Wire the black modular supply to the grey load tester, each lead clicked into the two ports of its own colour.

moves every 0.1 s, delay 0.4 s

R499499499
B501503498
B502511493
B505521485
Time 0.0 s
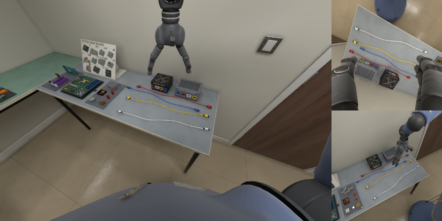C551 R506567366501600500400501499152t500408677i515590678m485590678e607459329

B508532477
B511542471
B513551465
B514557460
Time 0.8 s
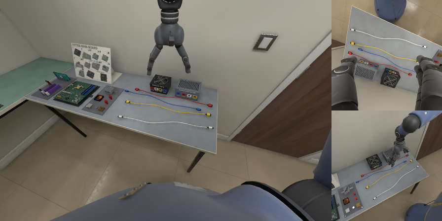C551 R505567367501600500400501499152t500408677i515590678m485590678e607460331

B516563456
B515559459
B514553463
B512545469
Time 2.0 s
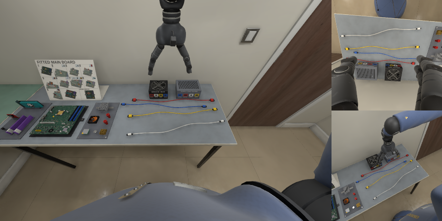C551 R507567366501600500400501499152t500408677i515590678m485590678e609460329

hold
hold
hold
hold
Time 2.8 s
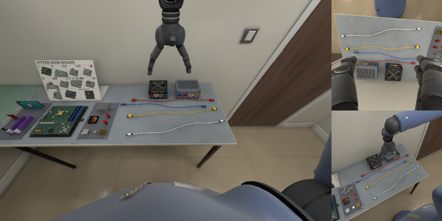C551 R506567366501600500400501499152t500408677i515590678m485590678e607460329

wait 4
R496501500500499500500t500503500i500497500m500497500
R493504501500497500500t500512500i500489500m500489500
R489507502500494500500i500488500m500488500
R485510503500492500500t500510499i500489499m500489499
R480514505500490500500t500508499i500490499m500490499
R476517507501488500500t500507500i500489500m500489500
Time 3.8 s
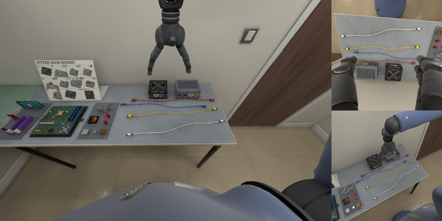C551 R505567366500600500400500498152t500409677i515590678m485590678e607460330

R473520508501486501500t500506500i500488500m500488500e477508516
R472522508500485501500t500506500i500488500m500488500e475509516
R471523509500484501500t500507500i500488500m500488500
R471523509501484501500t500508500i500488500m500488500
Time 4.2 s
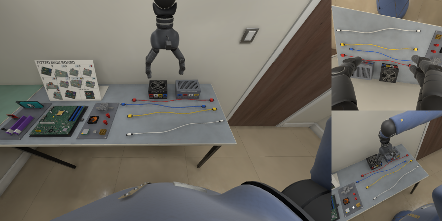C551 R500572368501600500401501487129t500423677i515574678m485574678e601462334

R470523509501484501500t500508500i500488500m500488500
R470523509501485501500t500509500i500488497m500488497
R470522509501485501500t500509500i500488492m500488492e470512514
R471522509501484501500t500510500i500488487m500488487e469510512
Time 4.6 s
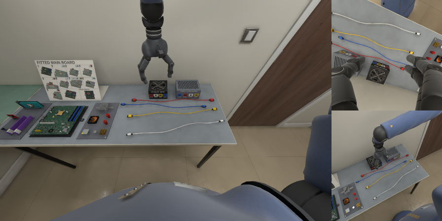C551 R489582372500600499406500466107t500431677i515560678m485560678e589465340

R471522509501484501500t500510500i500488485m500488485e469512512
R471523509500484501500t500510497i500491490m500491490e469515512
R471523509500484500500t500512490i500497495m500497495
R470523509501484501500t500512485i500498498m500498498
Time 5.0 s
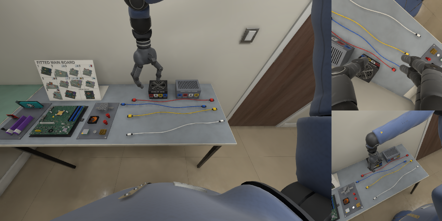C551 R476592377500600499416499445081t500441677i515545675m485545675e577470347

R470523509501484501500t500512485
R471522509501485501500t500510494i500497499m500497499
R471522509500485501500t500509502i500491497m500490497e466514506
R471523509500484500500t500496504i500499500m500499500
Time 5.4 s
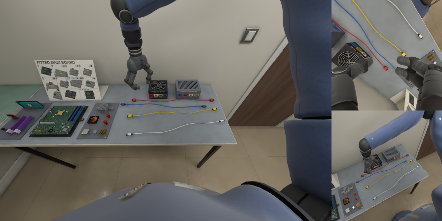C551 R463603382500600499434499425053t500457671i515533661m485533661e559476352

R470523509501484500500t500498497i500502501m500502501
R470523509501484501500t500500495i500503502m500504502
R471523510501484501500t500502496i500502501m500503501
R472522510501485501500m500501500
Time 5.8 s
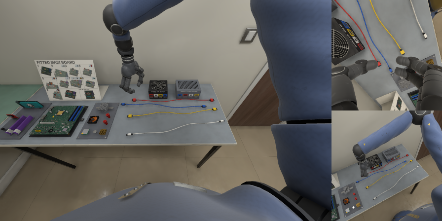C551 R452612385499600498450498413038t500468662i515529659m485529659e549480354

R473523508500486501500
R476524507500488501500
R480524506501491500500e478528506
R483524505501493500500e484532509
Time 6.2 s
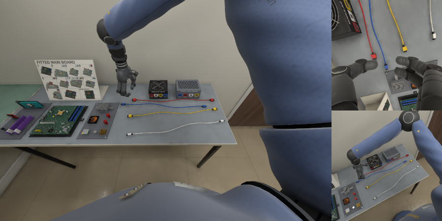C551 R440622390500600497472498404040t500467659i515530660m485530660e534487355

R486523504501495501500e490533510
R490522502e494532510
R494519500501499500500e496527508
R496513500e495519505
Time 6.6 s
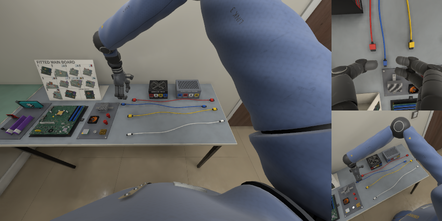C551 R430633393500600497490497401041t500467659i515530660m485531660e522496357

R497509500e495511502
R498506500
R499502500
hold
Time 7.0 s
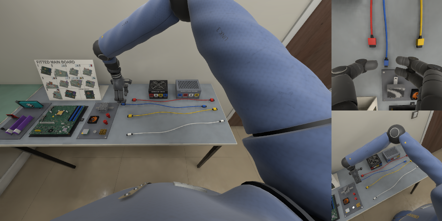C551 R425643395500600497495497400041t500467659i515530660m485531660e519508360

hold
hold
hold
hold
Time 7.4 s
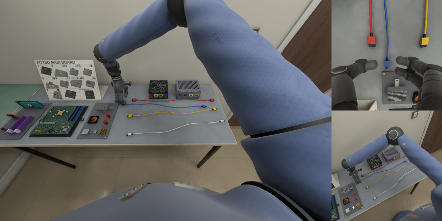C551 R424646395500600497495497400041t500467659i515530660m485531660e518510361

R500497498
hold
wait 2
R499511498500499500500t500505500i500496500m500496500
R498524497500498500500t500506500i500495500m500495500e499530508
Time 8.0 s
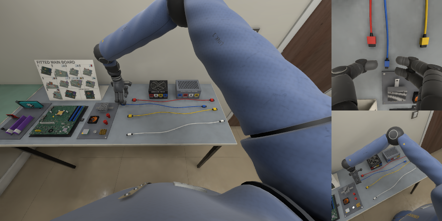C551 R424646395500600497495497400041t500467659i515530660m485531660e518510361

R498532496500497500500i500495500m500495500e498537509
R499532496t500499500i500499500m500499500
R499522497500498500500t500504497i500495498m500496498
R499511498t500501500i500499500m500498500
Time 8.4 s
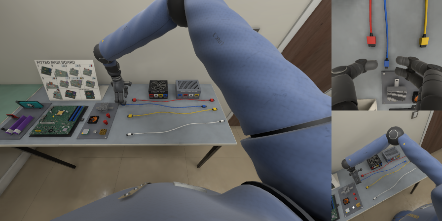C551 R424647395500600497496497400039t500468659i515530660m485530660e517511361

Rt500505498i500494498m500495498
R499502497500500500500t500512496i500489496m500489496
Rt500514494i500488495m500488495
Rt500509497i500493497m500493497
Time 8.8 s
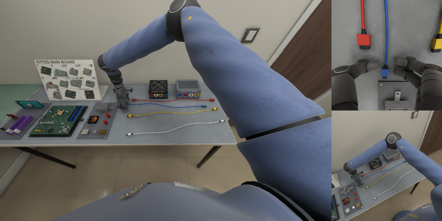C551 R424659394500600497499497400031t500472658i515525660m485526660e517522363

Rt500502501i500497501m500497501
R500498499500501500500t500500502
R499499499500502500500t500498503i500500503m500498502
Rt500500501i500500501
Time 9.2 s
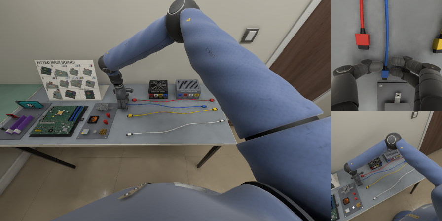C551 R424660394500600497499497400010t500483653i515516656m485516656e516523364

R499500499t500501501i500499501m500497500
Rt500503500i500499500m500496499
hold
Rt500505499i500496500m500493499
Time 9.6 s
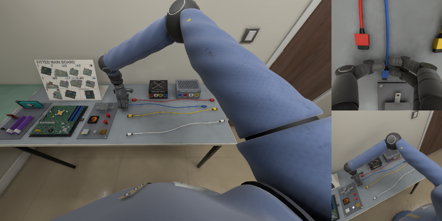C551 R423660394500600497498497400007t500485654i515513657m485515657e516523364

Ri500496499m500494499
Ri500496499m500493499
R500501499t500505499i500496499
Rm500493498
Rt500506498i500496499
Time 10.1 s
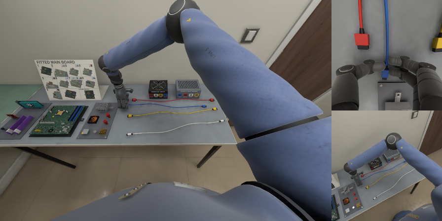C551 R423660394500600497498497400004t500486655i515511658m485514658e516523364

Rm500492498
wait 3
R500500499
R500497500
R500490500501499500500
R502482499t500506498
R508476496500502500500t500503499i500498499m500495498
R517475492500506499500t500502500i500499500m500496499
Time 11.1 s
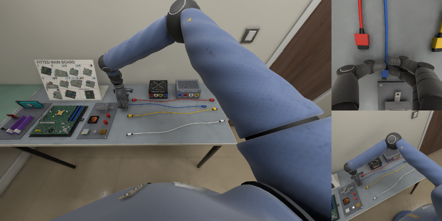C551 R423660394500600497498497400003t500486656i515510658m485514659e517523364

R531477487500511499500
R543480482500515500500t500503499m500495498e547485508
R552484478500519500500t500504498i500498499e557488508
R557486476500521499500t500505498i500497499m500494497e561492507
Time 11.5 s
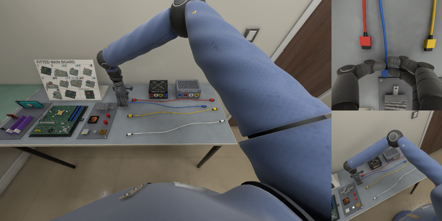C551 R426653393499600497496497400003t500486657i515510659m485514660e520519364

R559488475500522499500t500506497m500493497e562495505
R558489475499522499500t500507497i500496498m500492497e560495502
R556491476499523499500t500507496i500495497m500491496e556497499
R554493478499525499500t500508496i500494497
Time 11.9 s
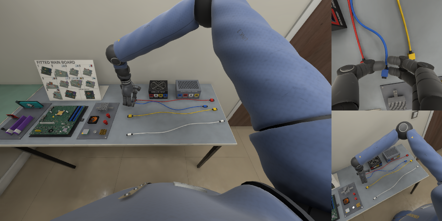C551 R444645385499600499473499404004t500485658i515510659m485514660e539512366

R551495481499528499500m500490495
R549497483499531499500
R547499484499532499500e546506494
R545500486498532499500e544505492
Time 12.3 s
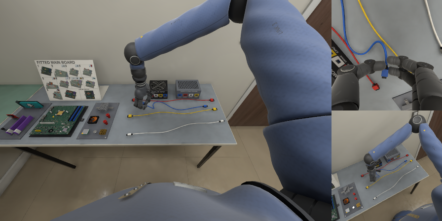C551 R468641376499600501443500418002t500486658i515509659m485514661e564509367

R539500493499530499500
R531500502499527499500
R518501517499523499500
R507502530499520499500
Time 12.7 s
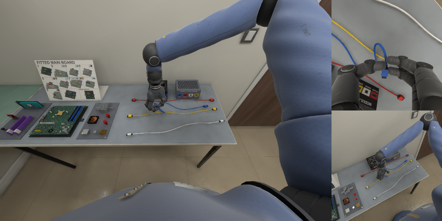C551 R489640369499600501413499451002t500486658i515508659m485513661e586511365

R498504539500515499500t500507496i500496498m500491496e494508504
R494506542500511499500t500504498i500498499m500493497e490506505
R494510537501507500500m500494497
R496512529501505500500t500505497m500493497
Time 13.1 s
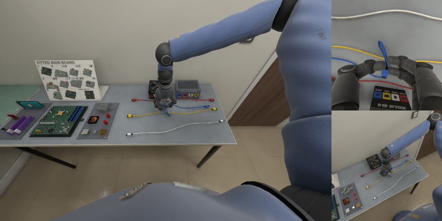C551 R500641373499600500401499487002t500486658i515508659m485513661e600513362

R498511520t500506497i500497499m500492497
R499509513i500498499m500493497
R500506506t500504498m500494497
R499502502
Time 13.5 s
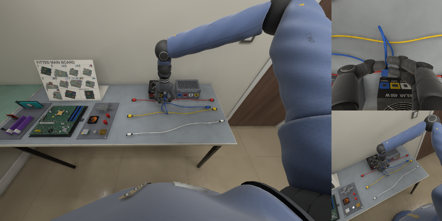C551 R499645391500600499400500503002t500486658i515508659m485513661e596518364

R499499500
hold
hold
R500501504502497500500
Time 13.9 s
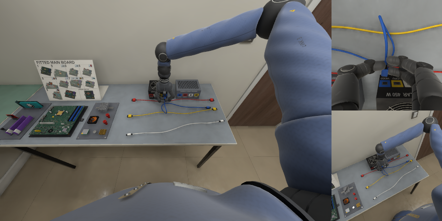C551 R499648394500600499400500503003t500486659i515508659m485513661e595520365

R500503508503494500500
R501504512504491500500
R501505514504491500500e496500501
R500503513503494500500
R499500510
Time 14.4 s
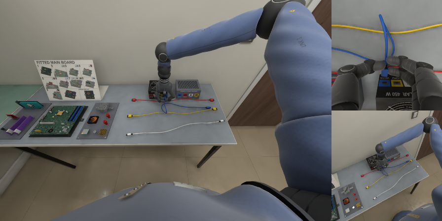C551 R499648395500600501400500502003t500485659i515508659m485513661e595520365

R499499508501499500500
R499499509t500505497m500494497
R499499510t500506497i500497499m500493497
R498499509t500507496m500492496
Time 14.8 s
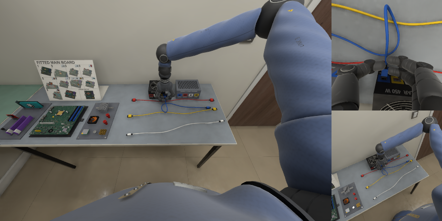C551 R499650401499600505400500491003t500485659i515508659m485513661e594520365

Rt500508496i500496498m500491496
Rt500509495i500495497m500490495
R499499505
Ri500495498
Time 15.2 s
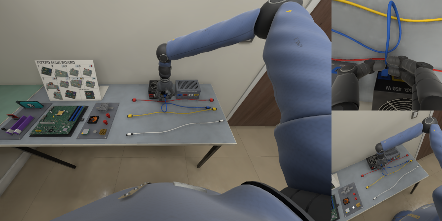C551 R499650404499600505401500490002t500486658i515508659m485513661e593520366

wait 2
R499499507
R499499508
R499499508
hold
R499499506
R499499504
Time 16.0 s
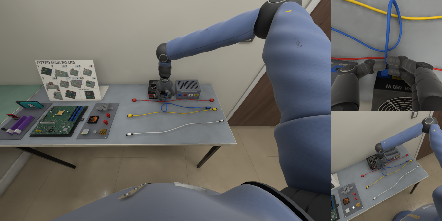C551 R499651404499600506401500490002t500486658i515508658m485513661e593521366

hold
hold
R499499502t500507496i500497498m500492495
R499499500t500498499i500506501m500501498
R499498499t500486501i500519502m500514499
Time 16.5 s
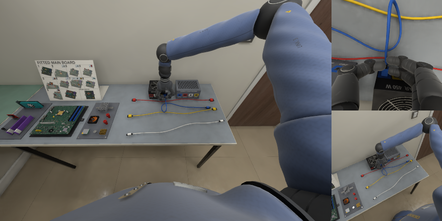C551 R499651404499600506401500490002t500486658i515508658m485513661e593521367

R499496498t500480503i500524502m500519500
R499493496t500480501i500522501m500518500
R499488495t500489500i500511500m500510500
R500480492500501500500t500497499
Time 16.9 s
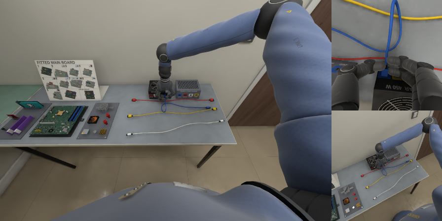C551 R499651404499600506401500490005t500485657i515511658m485514660e593520366

R502474489500502500500e507483494
R511472487500507500500
R521475485499513500500
R536484485498522500500
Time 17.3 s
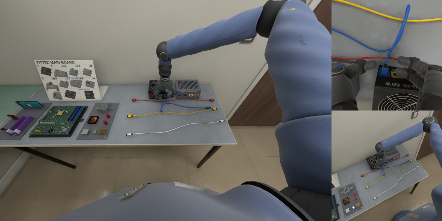C551 R499647402499600506401500490046t500465659i515533660m485533660e594519365

R548492487498530500500e546503484
R556499489498534500500e551507481
R559502489498536500500e552512479
R559503489498537501500e552513476
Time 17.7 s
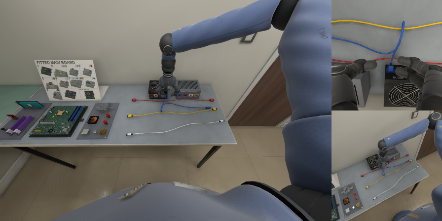C551 R506637397499600506400499504045t500466658i515534660m485533660e601512361

R559502489499537501500e553512472
R560502489499537501500e552512469
R560503489499536501500e550514467
R557505490499533500500e547514467
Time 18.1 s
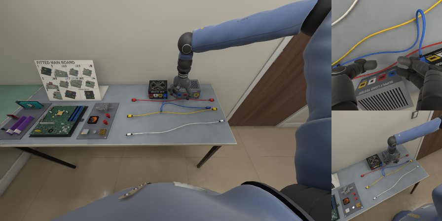C551 R530637393500600504415498552045t500466658i515534660m485533660e621514353

R553508490499529500500e542516468
R548514491500521500500e535516471
R542519492500513500500e530517474
R535522493500506499500e523516480
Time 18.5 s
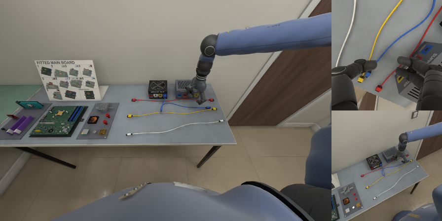C551 R555638389500600503453497588045t500466658i515534660m485533660e644519340

R528521495e517515485
R519516496e511511490
R511511496
R505504498
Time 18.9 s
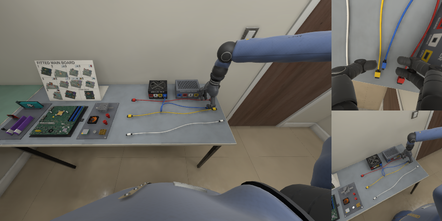C551 R575645385499600502480498598045t500466658i515534660m485533660e659525327

hold
hold
hold
hold
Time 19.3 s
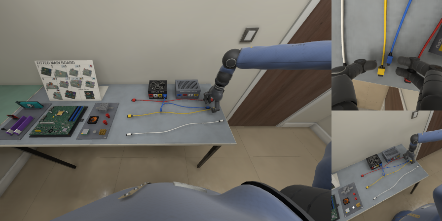C551 R583652384500600502480498598045t500466658i515534660m485533660e664530323

hold
R498498500
hold
R498498499
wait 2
R497501502498505500500t500502500i500496500m500496500
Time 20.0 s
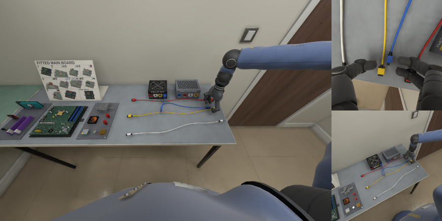C551 R583652384500600502480498598045t500466658i515534660m485533660e665530322

R494504504497510500500t500510500i500489500m500490500
R493508505496511500500t500501500i500498499m500499499
R494511503497510500500t500503500i500498500m500498500
R497510501498506500500t500503500i500496500m500496500
R498507499t500504500i500496500m500496500
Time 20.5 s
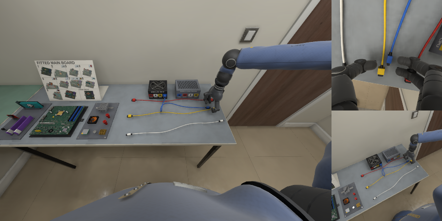C551 R582653385500600501482499598044t500466658i515533660m485533660e664530324

R499503499t500504500i500495500m500495500
R499500499t500500499i500499500m500499500
Rt500503498i500497499m500497499
Rt500499500i500499500m500499500
